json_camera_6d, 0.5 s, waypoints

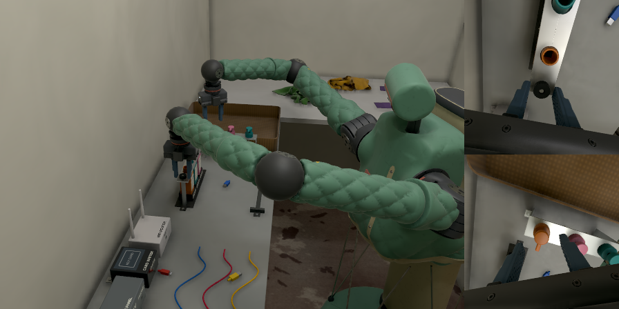R -79 -148 1801, -1 87 50, 92 -20 35, 56. L -172 68 1511, 0 87 49, 99 8 -13, 36. Camera 948, 0 -87 -50
{"right": {"position": [-0.079, -0.148, 1.801], "rotation": [-0.402, -0.459, 0.792, 0.915, -0.196, 0.351], "gripper": 0.056}, "left": {"position": [-0.172, 0.068, 1.511], "rotation": [0.150, -0.488, 0.860, 0.989, 0.076, -0.129], "gripper": 0.036}}

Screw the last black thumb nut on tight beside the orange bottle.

{"right": {"position": [-0.079, -0.148, 1.801], "rotation": [-0.402, -0.459, 0.792, 0.915, -0.196, 0.351], "gripper": 0.056}, "left": {"position": [-0.172, 0.069, 1.511], "rotation": [0.140, -0.491, 0.860, 0.990, 0.070, -0.121], "gripper": 0.000}}
